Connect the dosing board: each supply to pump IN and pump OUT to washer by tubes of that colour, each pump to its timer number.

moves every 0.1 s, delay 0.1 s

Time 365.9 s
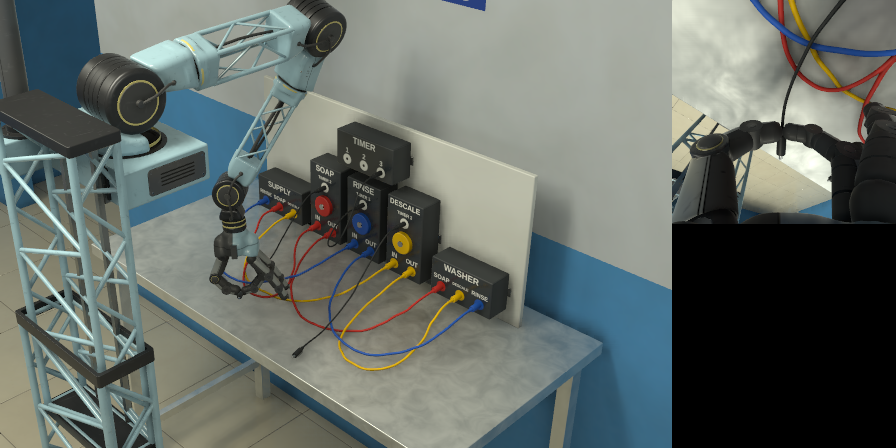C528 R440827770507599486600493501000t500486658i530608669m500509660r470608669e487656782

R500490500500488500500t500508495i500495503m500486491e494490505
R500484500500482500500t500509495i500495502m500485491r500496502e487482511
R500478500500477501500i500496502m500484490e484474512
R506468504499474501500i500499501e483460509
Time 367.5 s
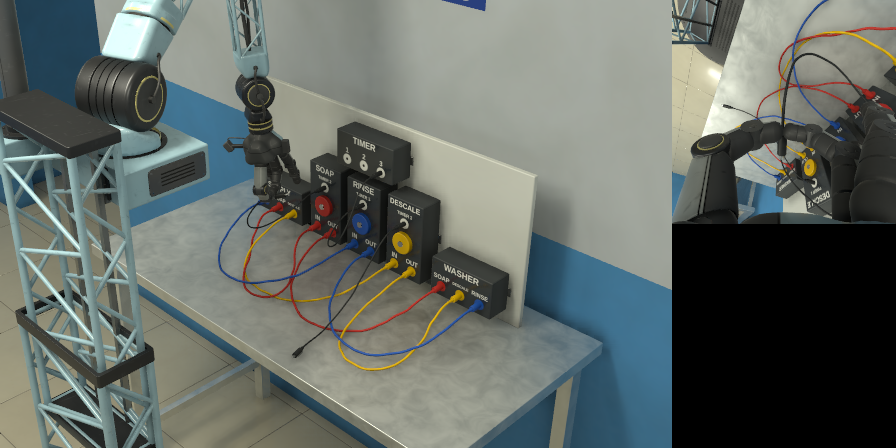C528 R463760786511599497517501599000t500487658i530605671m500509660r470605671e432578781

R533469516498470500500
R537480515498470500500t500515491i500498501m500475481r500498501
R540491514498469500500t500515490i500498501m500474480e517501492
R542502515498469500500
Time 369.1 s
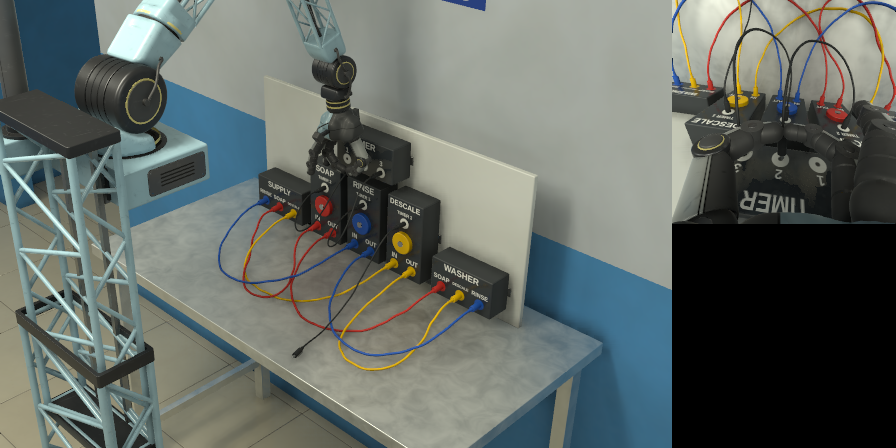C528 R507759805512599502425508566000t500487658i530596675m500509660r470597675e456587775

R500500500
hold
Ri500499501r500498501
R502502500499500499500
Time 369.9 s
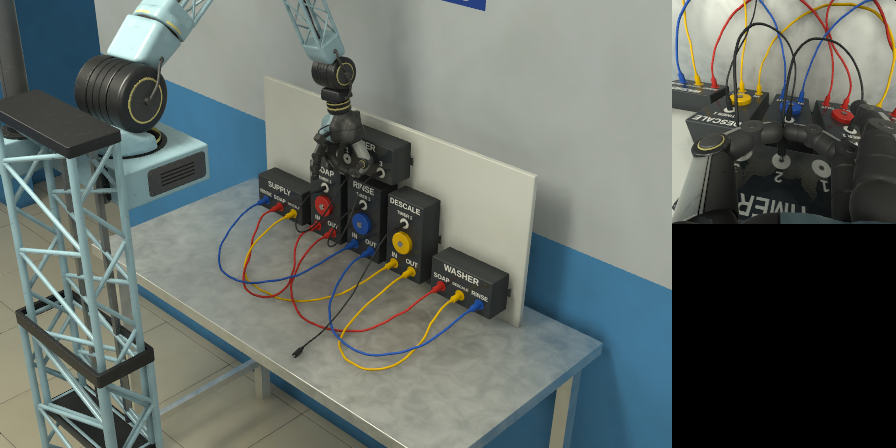C528 R509762807515599497425513565000t500487658i530595676m500509660r470594676e453591782

R507505504e498508508
R505505504e499507507
R503503504500500499500e500504503
R502498504501500499500t500521485i500499500m500467473e499499500
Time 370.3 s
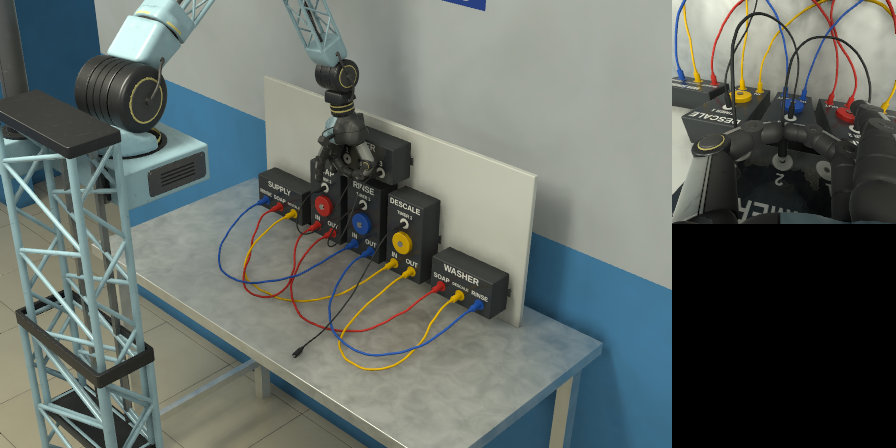C528 R511764809516599497425514565000t500487658i530595676m500509660r470594676e453594784

R500493503503499498500e497493496
R499489504504498496500e496488493
R498487505505497495500t500522484m500466472e494486491
R499488505504498496500
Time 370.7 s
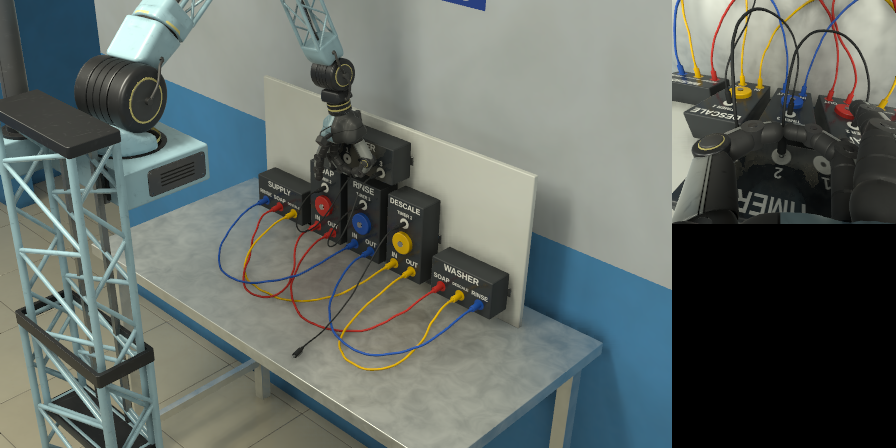C528 R511761809519598501425514565000t500487658i530594676m500508661r470594676e452591782

R500490504503498497500
R501494503t500524482m500465470
hold
hold
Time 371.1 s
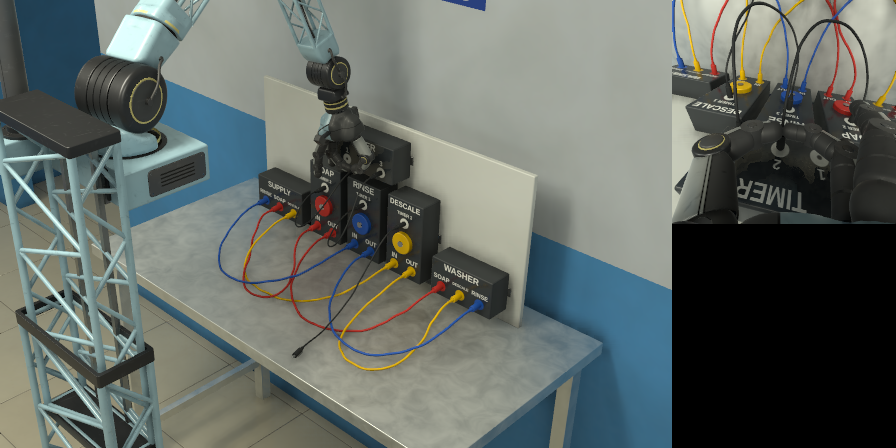C528 R511760809522598504424514564000t500486660i530594676m500508662r470594676e450589781

hold
hold
hold
hold
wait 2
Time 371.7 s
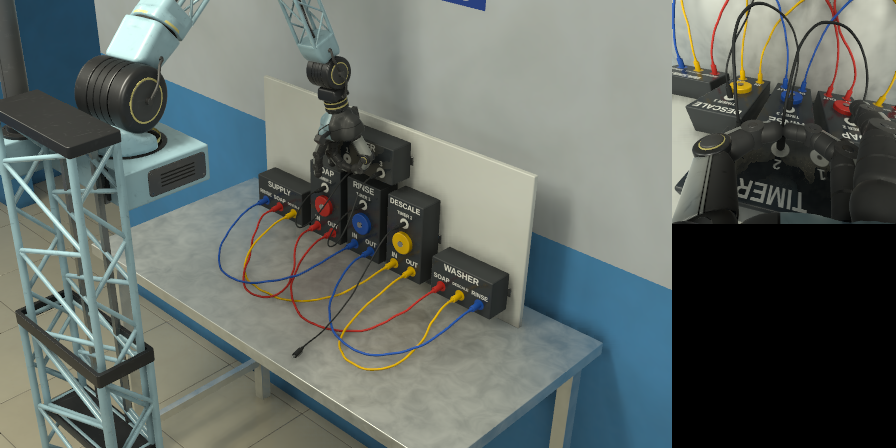C528 R511759809522598504424514564000t500487660i530594676m500509662r470594676e450589781

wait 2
R502495504504499497500
R504494506506498495500
R507494509505498496500
R509495511
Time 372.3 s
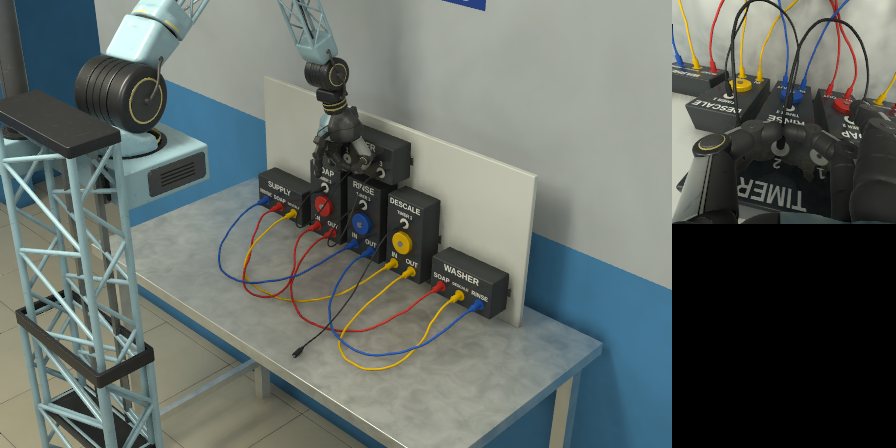C528 R511759809524597507424514563000t500487660i530594676m500509662r470594676e451588780

R508498510
R507498508
hold
R507497508
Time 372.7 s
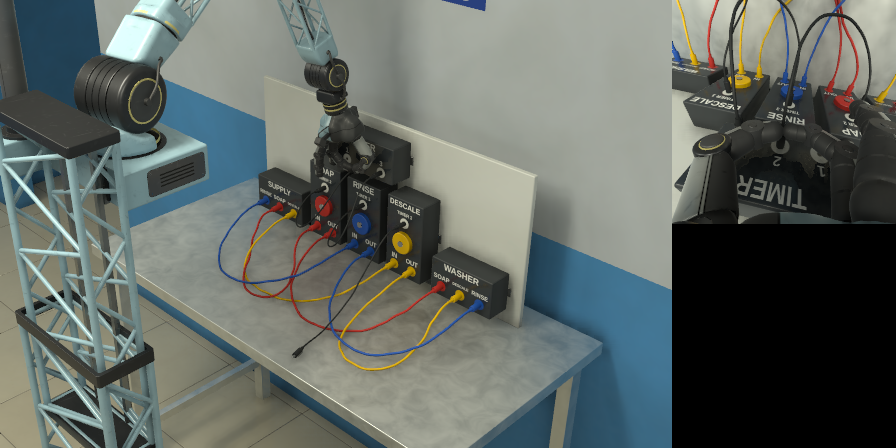C528 R511759810525597508424514563000t500487660i530594676m500509662r470594676e452589779

hold
hold
R504497505i500501500m500465470
R501497502t500517487i500508496m500474479r500508496
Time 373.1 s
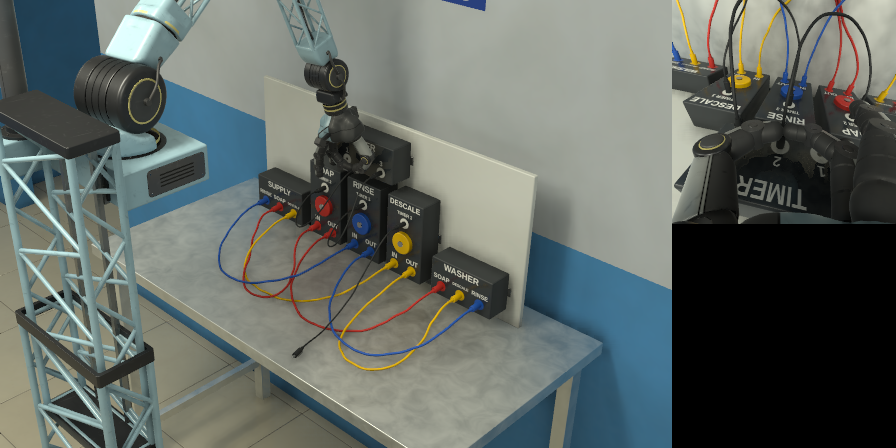C528 R511760810525597508424514563000t500487660i530594676m500509662r470594676e452589779

R501498501t500503495i500517491m500493492r500519489
R500499500t500493499i500522487m500509498r500522486
R500499500t500491499i500519487m500511498r500519487
R499499499t500492499i500514489m500512500r500512491
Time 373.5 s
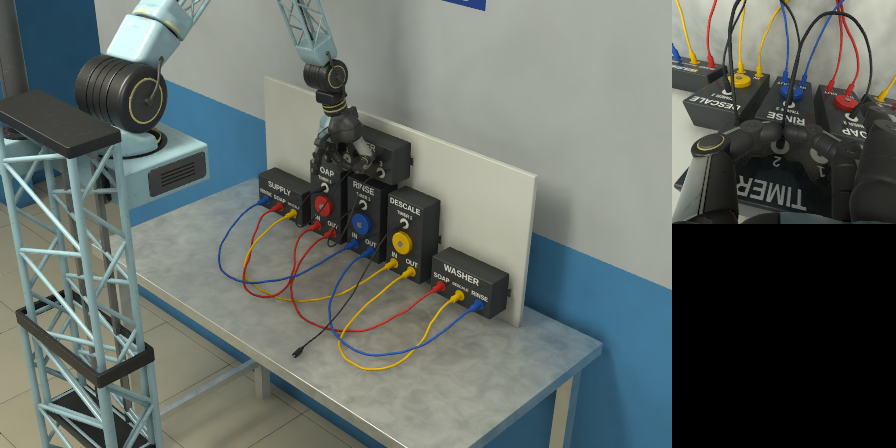C528 R511759810526596509424514563005t500484658i530614666m500512659r470614665e452588779

R497494496t500496499m500506501r500508494
R493487494m500501501r500505496
R488483490
R485484486t500501500i500501499
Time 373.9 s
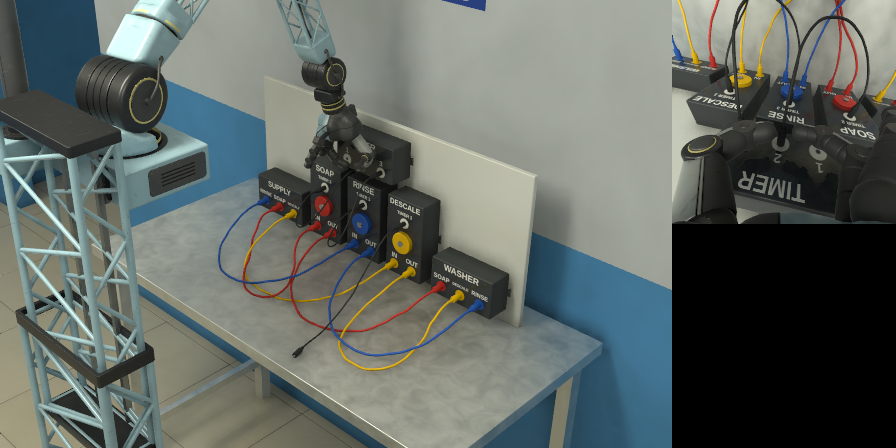C528 R509756809526596510423514563018t500478657i530624658m500520660r470624657e449584776

R487486486
R490489489
R494494494
hold
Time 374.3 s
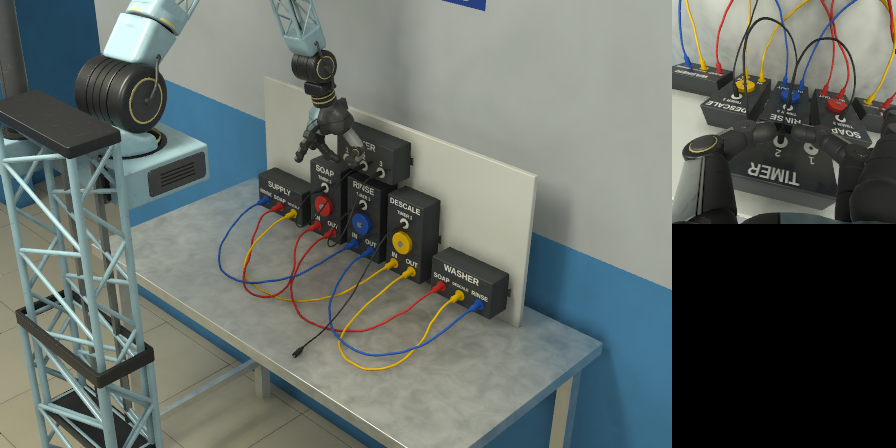C528 R504751803526596510423514563017t500479657i530624657m500519660r470625657e446578773

hold
hold
hold
R500498500500505500500
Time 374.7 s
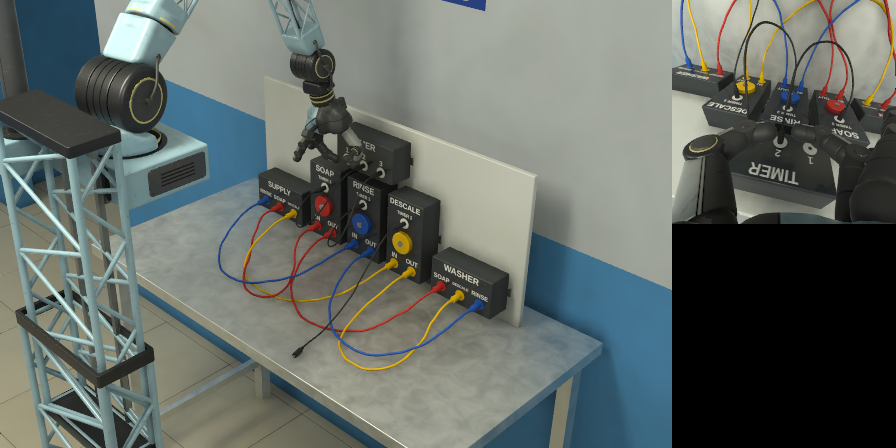C528 R504751803526596510423514563017t500479657i530624657m500519660r470625657e446578773

R500497500500511500500
R499495501500518500500
R499494498500523500500
R492496484500524500500
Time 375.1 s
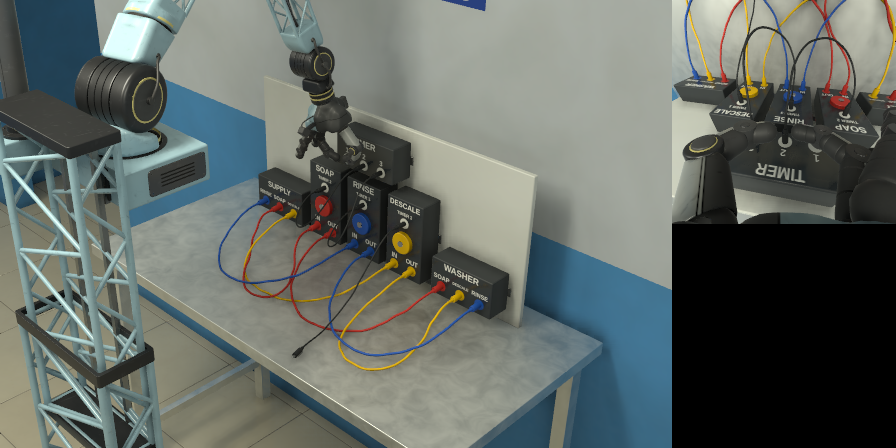C528 R504749803527596505437513576017t500479657i530624657m500519660r470625657e438579778

R484499466501524500500
R478501451501523501500
R475501444501521502500
R474503441501521502500
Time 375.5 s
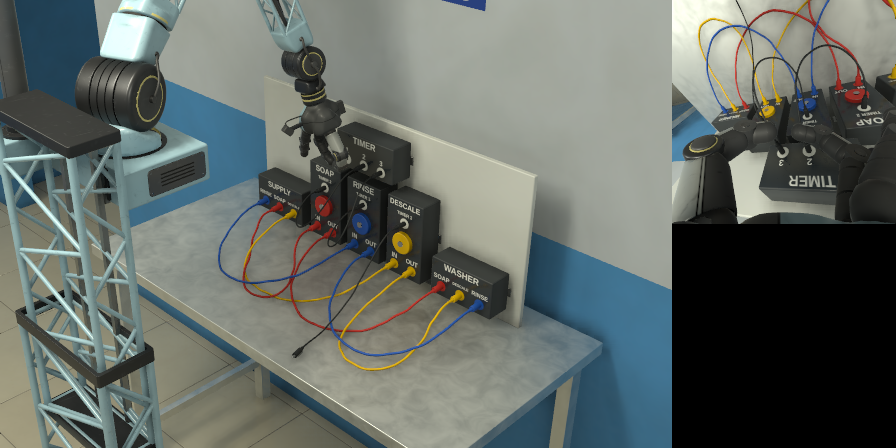C528 R497749788526597497467511594017t500479657i530624657m500519660r470625657e434576777

R473505441502522501500
R474508442502525501500
R476512444502527502500
R481518451502529501500e535506485
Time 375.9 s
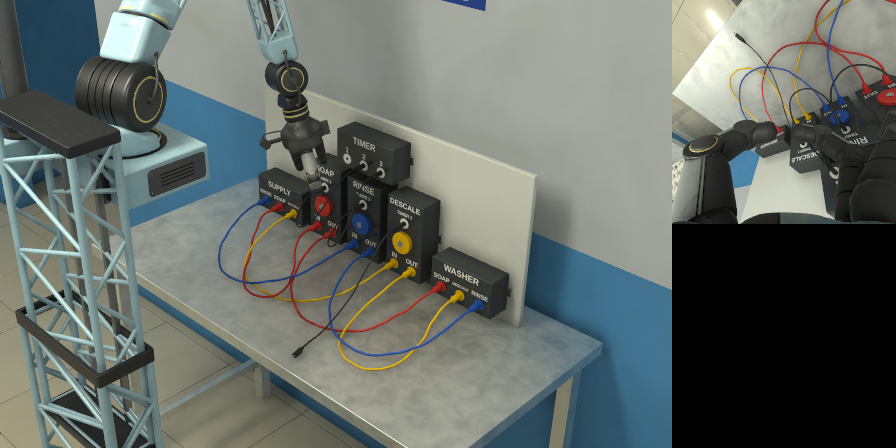C528 R487751766523597493495508600017t500479657i530624657m500519660r470625657e438573771

R485522459502530500500e542513486
R490527469502530500500e544520490
R494530476502530500500e544526492
R498532481502530499500
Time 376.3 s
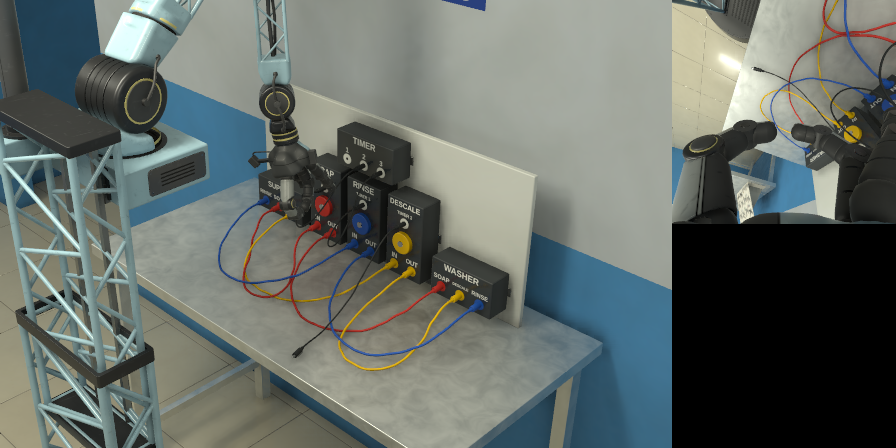C528 R480762747518597487543504590017t500479657i530624657m500519660r470625657e460581764

R499532483502530498500
R498533484503531498500
R499532484503531499500
R500532484503530499500
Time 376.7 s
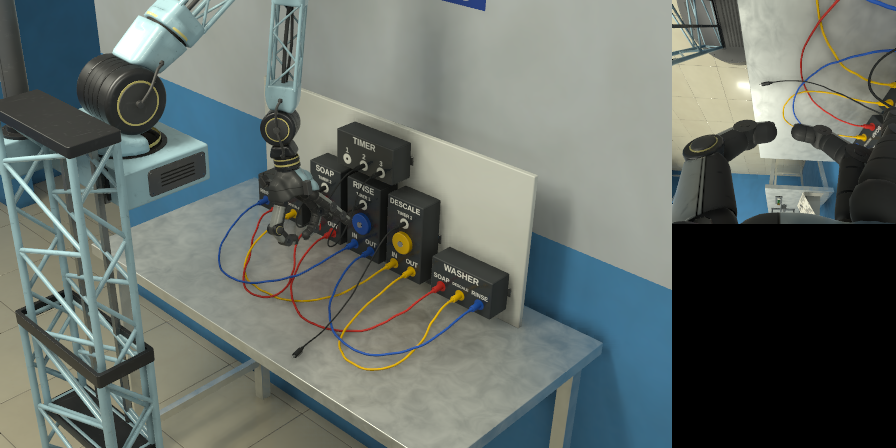C528 R479776739514598483579500562017t500479657i530624657m500519660r470625657e479595759

R499532484502529498500
R498533484502530498500
R498533483503530498500e544538457
R499532483503530498500e542539450
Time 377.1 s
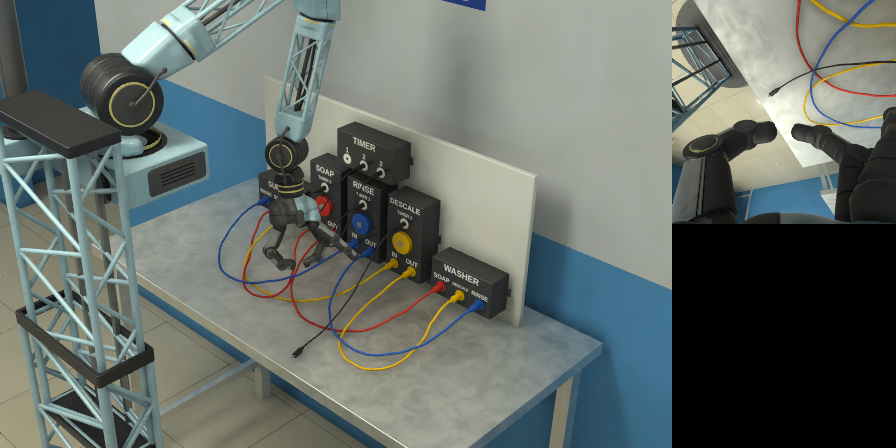C528 R479790732508598481598496521017t500479657i530624657m500519660r470625657e497610746

R499532483503530499500
R499532484503530499500
R499532484503530498500
R499532485503528498500
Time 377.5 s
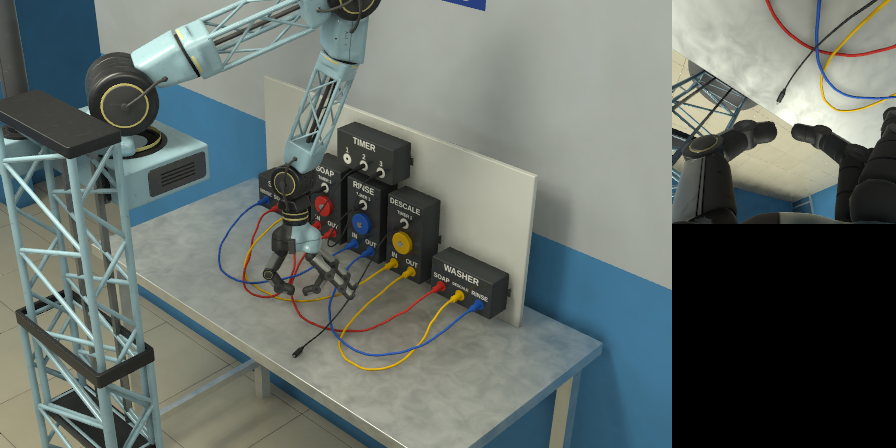C528 R479803725502598482597494477017t500479657i530624657m500519660r470625657e511627725

R499532486502524498500
R499530492502515499500e514537463
R499527497e509533479
R499517499e505519490
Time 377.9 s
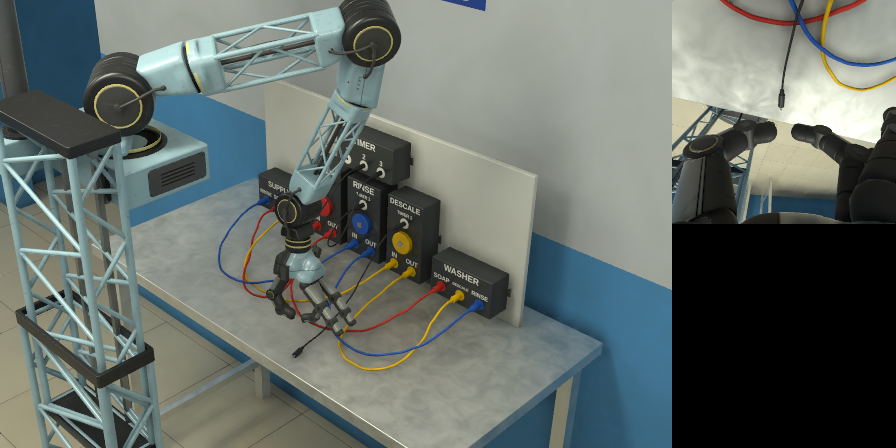C528 R478815721499599484586493450017t500479657i530624657m500519660r470625657e516639712

hold
hold
R500499500
hold
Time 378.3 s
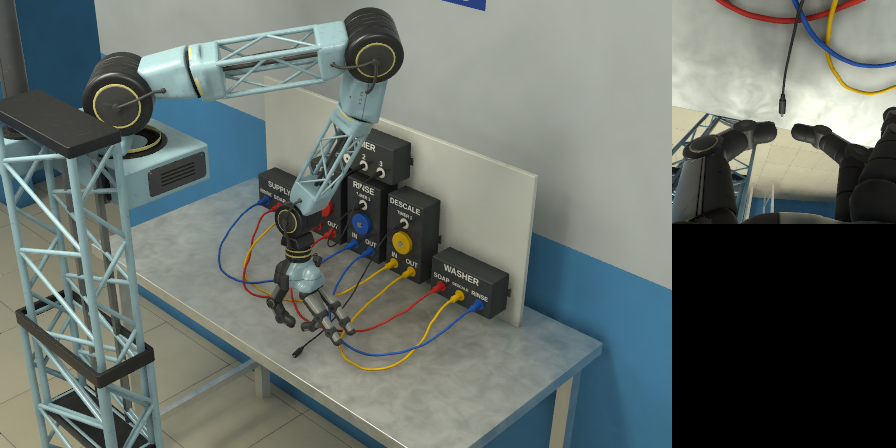C528 R478820721499599485586494450017t500479657i530624657m500519660r470625657e518644710

hold
R502510502
R504521505499501500500
R505528506
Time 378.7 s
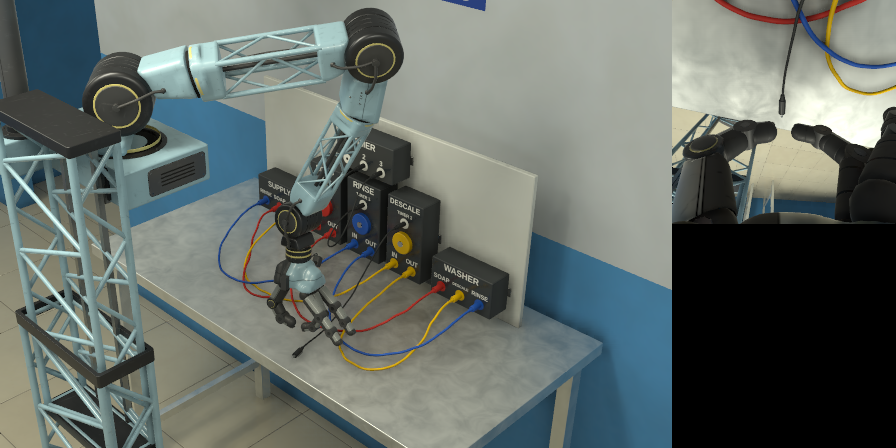C528 R479822721499599485586494450017t500479657i530624657m500519660r470625657e518648712

R505528507
R503524504e502525501
R502518502
R501515501
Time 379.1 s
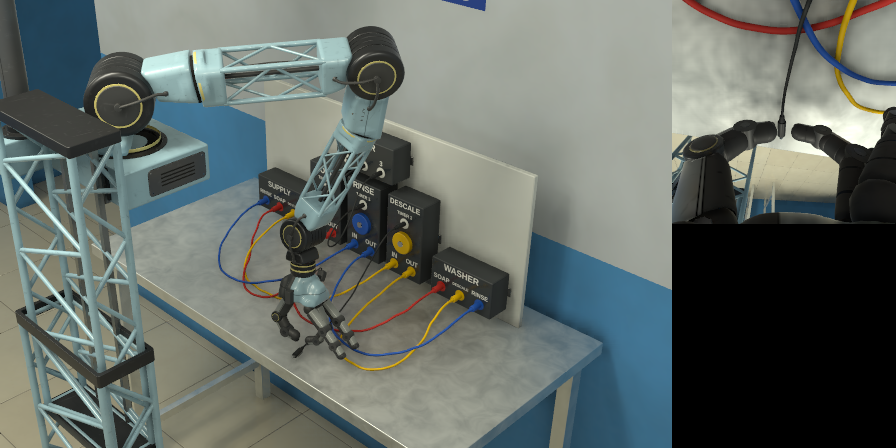C528 R481833723498599484586493449017t500479657i530624657m500519660r470625657e519658714

R500514500
R500509500
hold
Rm500498500
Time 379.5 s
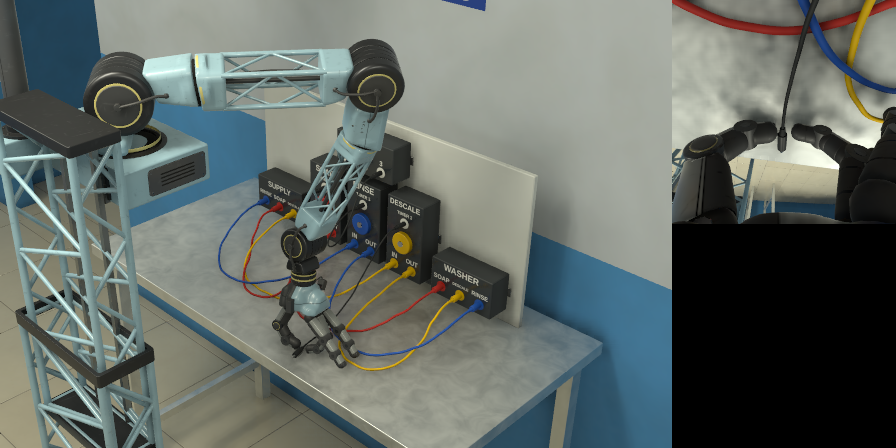C528 R481838723498599484586493449016t500480657i530624657m500519660r470625657e519662714

Rt500503501m500495500
Rm500495500
Rt500503501m500495500
Rt500503501m500495500
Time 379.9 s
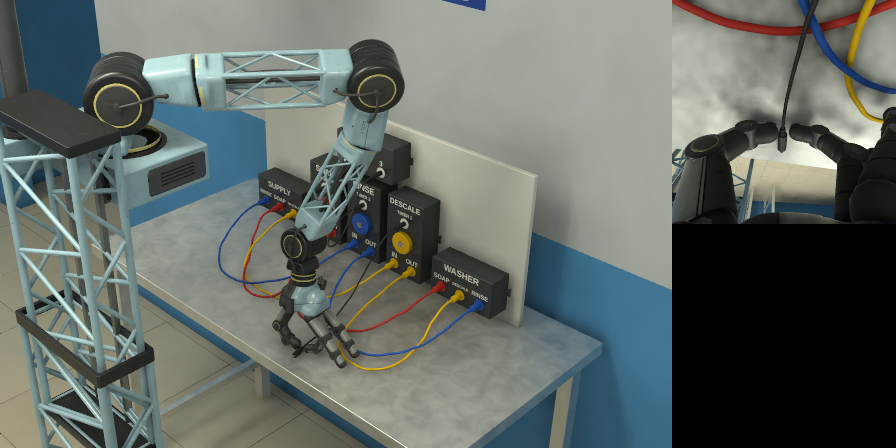C528 R481838723498599484586493449009t500482657i530624657m500515660r470625657e519662714

Rt500503501m500495500
Rt500503501m500495500
Rt500499501m500499500
Rt500506496i500497503m500488492r500496503
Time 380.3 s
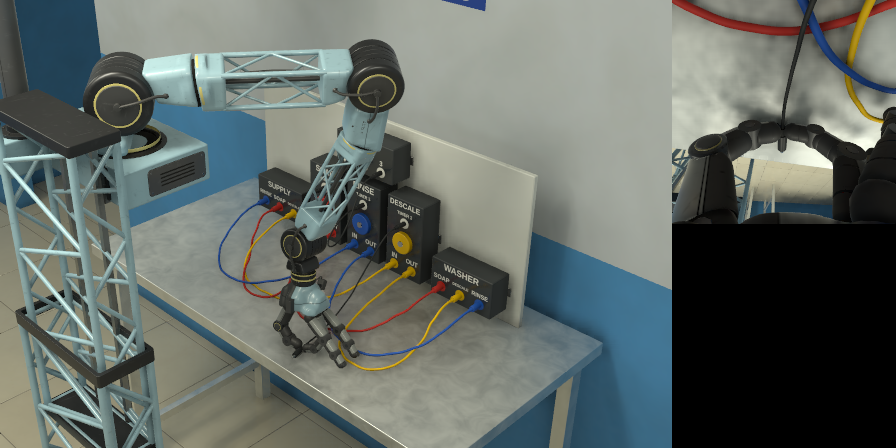C528 R481838723498599484586493449003t500485657i530624657m500510660r470625657e519662714

Rt500514491i500494505m500476483r500493506
R500499500t500519487i500493506m500470476r500493506
R499490500t500519488i500492506m500470477r500492506
R499480500t500517490i500492506m500474481r500492506
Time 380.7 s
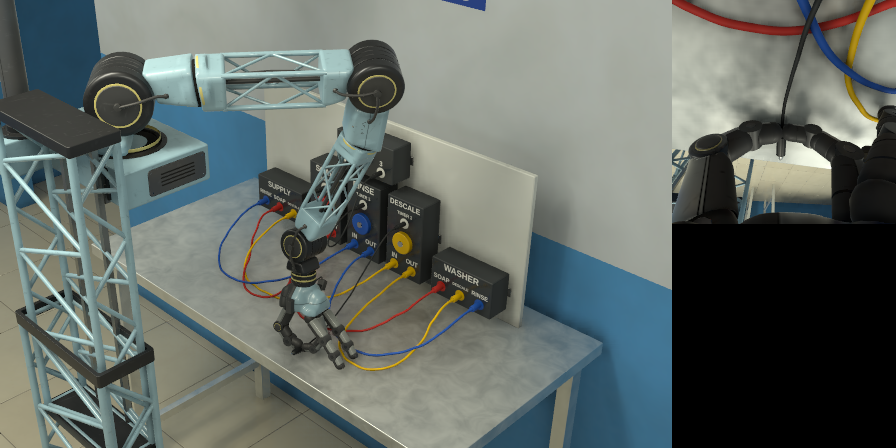C528 R481837723498599484586493449000t500486656i530619662m500508659r470618663e519660714

R500476500t500514492i500492506m500477485r500492506
R500478500t500511495i500492505m500482489r500492505
R500486500t500510495i500492505m500484490r500492505
Ri500492505r500492505
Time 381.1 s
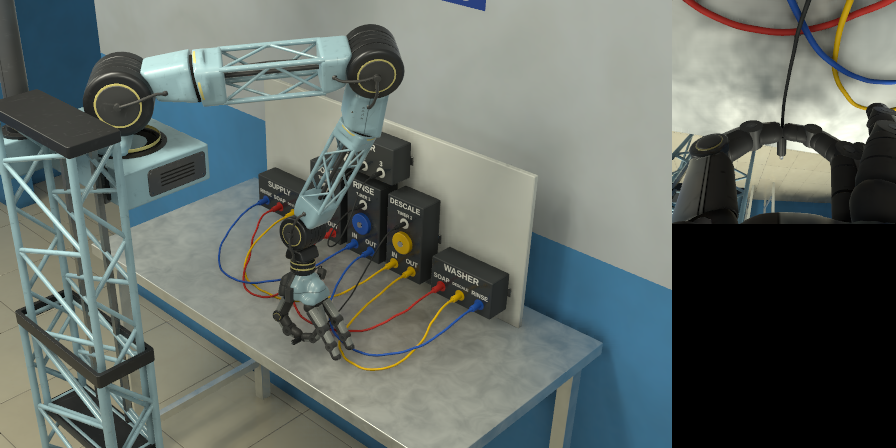C528 R481828723499599484586493449000t500486657i530608669m500508660r470608670e518652714

Ri500492505m500483490r500492505
R501500500i500491504
hold
hold
